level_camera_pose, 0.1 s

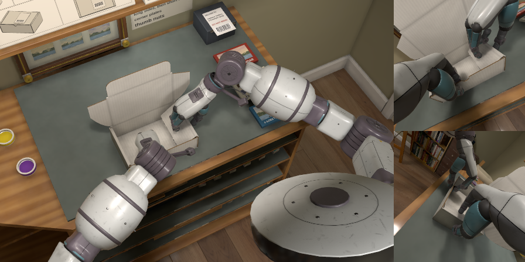R 6 1372 860, -16 99 3, -88 -13 -45, 23, tips 22 28 153, 22 88 154, 8 54 93. L -86 1386 741, 8 100 4, 44 0 -90, 0, tips 21 -49 152, 29 -67 154, 5 -67 154. Base. Camera 2261, 3 85 52, 100 -3 0
R501843465484599503412487455023t500500500i500500500m500500500 L478847435508600504544500410000t500500500i500500500m500500500 B500500500

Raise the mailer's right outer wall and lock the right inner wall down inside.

R501846465501599512411506454023 L478848435508600504544500410000t503474489i500518492m501509495
